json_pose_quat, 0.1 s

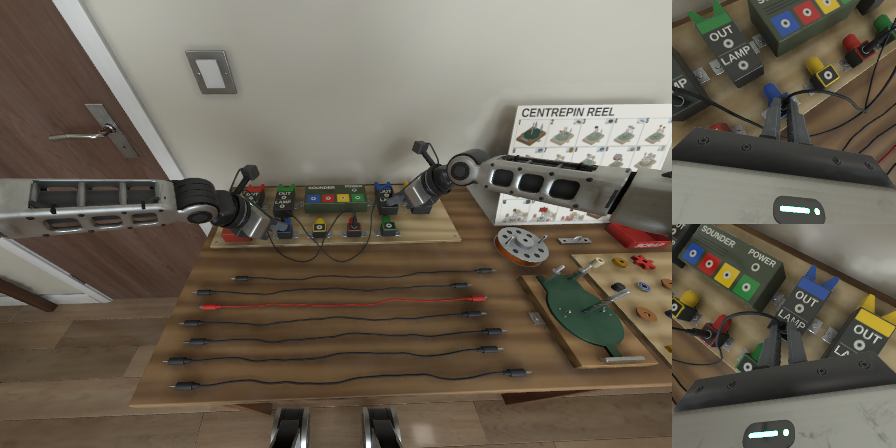R 585 -158 63, 44 47 -77, 73 -68 0, 10. L 497 139 59, 47 -44 -77, -69 -73 0, 10. Base. Head 0 47. Camera 119 0 464, 68 0 -73, 0 -100 0
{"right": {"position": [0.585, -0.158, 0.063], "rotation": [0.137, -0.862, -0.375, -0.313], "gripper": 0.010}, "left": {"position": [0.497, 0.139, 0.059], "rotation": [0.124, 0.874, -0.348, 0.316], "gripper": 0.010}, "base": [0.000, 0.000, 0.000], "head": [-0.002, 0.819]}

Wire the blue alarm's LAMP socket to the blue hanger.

{"right": {"position": [0.585, -0.158, 0.062], "gripper": 0.025}, "left": {"position": [0.497, 0.139, 0.058], "rotation": [0.125, 0.875, -0.348, 0.312], "gripper": 0.025}}
